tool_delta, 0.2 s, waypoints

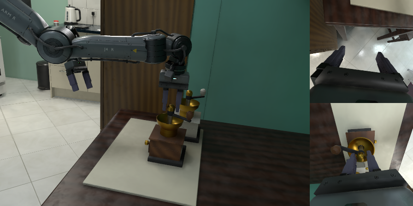R 81 333 843, 0 100 0, -100 0 9, 33. L -304 396 1172, 37 88 -29, -37 -15 -92, 94. Camera 1281, 3 36 93, 100 -8 0

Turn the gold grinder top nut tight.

R500499500500500449500 L500500500
